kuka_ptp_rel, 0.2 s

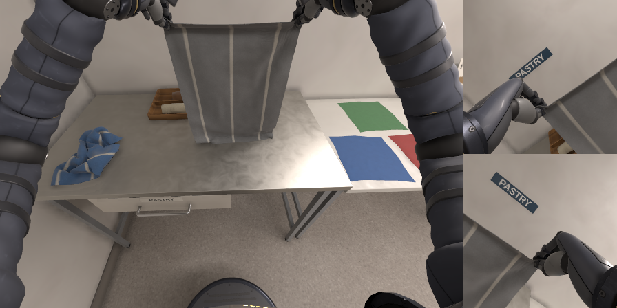R joints 78 39 -40 104 36 -75 37, 659 -196 1323, 64 8 -76, 76 10 65, 0, tips 13 42 124, 21 50 126, 2 47 126, -12 47 122, -27 49 109. L joints 81 30 -44 102 30 -78 42, 663 125 1323, 64 -9 -76, -76 12 -65, 0, tips 13 -39 124, 21 -49 125, 5 -50 126, -12 -47 122, -28 -49 109. Torso joints 728. Base. Head -3 49. Camera 128 -4 1437, 66 -3 -75, -5 -100 0

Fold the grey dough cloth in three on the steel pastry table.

R: PTP_REL {A1 -2.06, A2 1.76, A3 0.47, A4 4.04, A5 0.22, A6 -1.11, A7 1.39}
L: PTP_REL {A1 -2.15, A2 1.68, A3 0.64, A4 4.26, A5 0.65, A6 -1.19, A7 1.16}
